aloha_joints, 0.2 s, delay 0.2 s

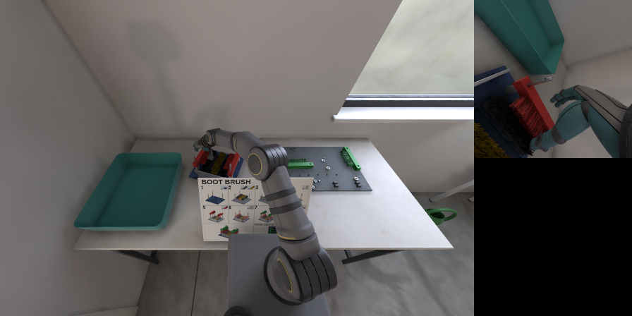R joints -16 56 22 66 -7 21 -51, 597 335 120, 34 -11 -93, 31 95 0, 70, tips 13 -2 105, 20 80 106, 6 81 106. Torso joints 581. Base. Head 0 50. Camera 17 160 749, 64 0 -77, 0 -100 0
[-0.285, 0.983, 0.383, 1.150, -0.117, 0.358, -0.891, 0.86, 0.013, -0.002, 0.105, 0.020, 0.080, 0.106, 0.006, 0.081, 0.106, 0.581, 0.000, 0.000, 0.000, 0.000, 0.871]

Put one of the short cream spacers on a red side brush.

[-0.146, 0.886, 0.455, 1.317, -0.091, 0.337, -0.947, 0.67, 0.013, 0.007, 0.104, 0.020, 0.071, 0.105, 0.006, 0.071, 0.105, 0.581, 0.000, 0.000, 0.000, -0.001, 0.871]
